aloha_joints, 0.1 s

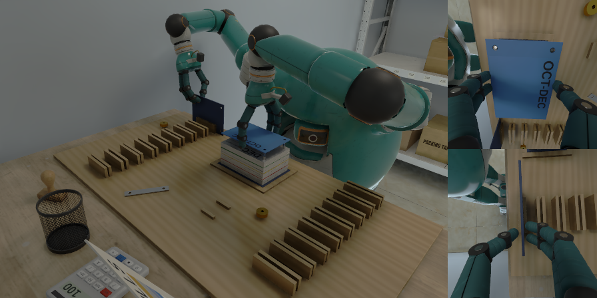R joints 112 143 -73 135 140 -84 18, 251 -341 109, 0 42 -91, 100 2 0, 11, tips 0 -15 145, 12 13 147, -12 14 146. L joints 133 41 -66 116 -66 95 107, 328 -20 116, -1 1 -100, 100 -1 -1, 100, tips 0 59 146, 12 -58 147, -12 -58 147. Torso joints 375. Base. Camera 962 488 512, -62 -62 -48, -71 70 2
[2.314, 0.715, -1.154, 2.021, -1.152, 1.658, 1.862, 0.79, 0.000, 0.059, 0.146, 0.012, -0.058, 0.147, -0.012, -0.058, 0.147, 1.951, 2.493, -1.271, 2.363, 2.439, -1.472, 0.319, 0.09, 0.000, -0.015, 0.145, 0.012, 0.013, 0.147, -0.012, 0.014, 0.146, 0.375, 0.000, 0.000, 0.000]

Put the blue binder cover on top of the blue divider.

[2.312, 0.712, -1.157, 2.022, -1.156, 1.656, 1.863, 0.68, 0.000, 0.045, 0.147, 0.012, -0.048, 0.148, -0.012, -0.048, 0.148, 1.949, 2.494, -1.276, 2.365, 2.434, -1.465, 0.316, 0.03, 0.000, -0.011, 0.145, 0.012, 0.008, 0.147, -0.012, 0.010, 0.146, 0.375, 0.000, 0.000, 0.000]
